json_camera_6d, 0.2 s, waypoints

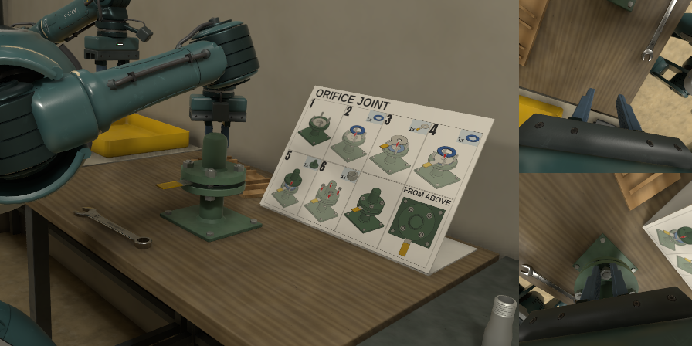R -90 -39 1135, -6 96 27, 98 0 22, 18. L -322 -175 1203, -7 96 28, -61 18 -77, 40. Base. Camera 412, 8 -96 -28
{"right": {"position": [-0.090, -0.039, 1.135], "rotation": [-0.206, -0.280, 0.938, 0.976, 0.004, 0.216], "gripper": 0.018}, "left": {"position": [-0.322, -0.175, 1.203], "rotation": [0.789, 0.224, -0.572, -0.610, 0.176, -0.773], "gripper": 0.040}, "base": [0.000, 0.000, 0.000]}

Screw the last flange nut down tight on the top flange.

{"right": {"position": [-0.087, -0.038, 1.134], "rotation": [0.292, -0.247, 0.924, 0.955, 0.135, -0.265], "gripper": 0.015}, "left": {"position": [-0.322, -0.175, 1.203], "rotation": [0.789, 0.224, -0.572, -0.610, 0.177, -0.773], "gripper": 0.041}, "base": [0.000, 0.000, 0.000]}
